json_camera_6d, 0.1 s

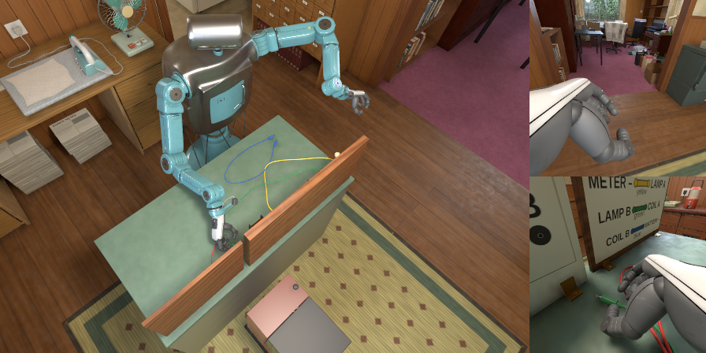R -130 272 1325, 56 65 52, -44 76 -48, 15, tips 17 26 106, 17 68 108, 6 43 74. L 467 -304 1530, 48 79 39, -69 61 -39, 14, tips 17 -26 107, 17 -68 108, 6 -43 75. Base. Camera 1294, 4 -51 -86
{"right": {"position": [-0.130, 0.272, 1.325], "rotation": [0.706, -0.036, -0.708, -0.440, 0.760, -0.478], "gripper": 0.015, "thumb": [0.017, 0.026, 0.106], "index": [0.017, 0.068, 0.108], "middle": [0.006, 0.043, 0.074]}, "left": {"position": [0.467, -0.304, 1.530], "rotation": [0.543, 0.077, -0.836, -0.688, 0.612, -0.390], "gripper": 0.014, "thumb": [0.017, -0.026, 0.107], "index": [0.017, -0.068, 0.108], "middle": [0.006, -0.043, 0.075]}, "base": [0.000, 0.000, 0.000]}

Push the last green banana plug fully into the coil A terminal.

{"right": {"position": [-0.126, 0.280, 1.333], "rotation": [0.703, -0.033, -0.710, -0.447, 0.757, -0.477], "gripper": 0.015, "thumb": [0.017, 0.025, 0.107], "index": [0.017, 0.068, 0.108], "middle": [0.006, 0.043, 0.075]}, "left": {"position": [0.467, -0.305, 1.530], "rotation": [0.543, 0.077, -0.836, -0.688, 0.612, -0.390], "gripper": 0.015, "thumb": [0.017, -0.026, 0.107], "index": [0.017, -0.068, 0.108], "middle": [0.006, -0.044, 0.074]}, "base": [0.000, 0.000, 0.000]}
